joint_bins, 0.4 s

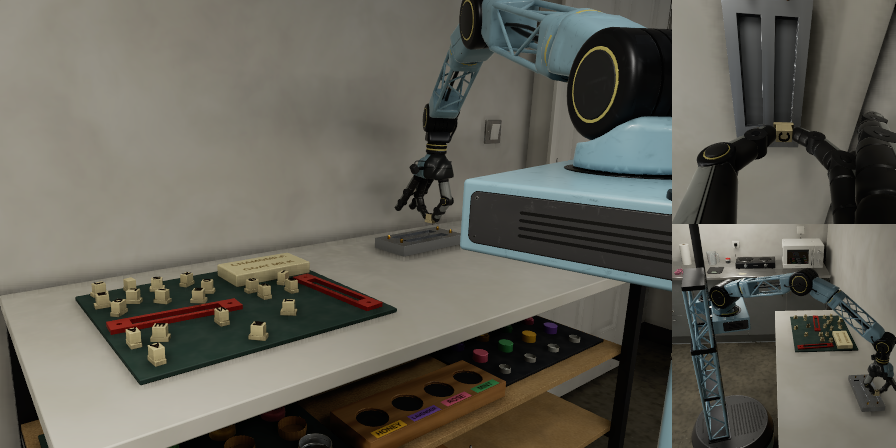R joints 41 68 -6 55 8 56 -37, 718 -616 90, 4 -1 -100, 98 -19 4, 18, tips 0 -22 176, 30 107 171, 0 19 178, -30 105 172. Torso joints 665. Base. Camera -106 765 395, 64 -74 -21, -75 -66 2

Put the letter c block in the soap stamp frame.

129 133 129 125 128 126 127 5 128 128 128 128 128 128 128 128 128 128 128 128 128 128 128 128
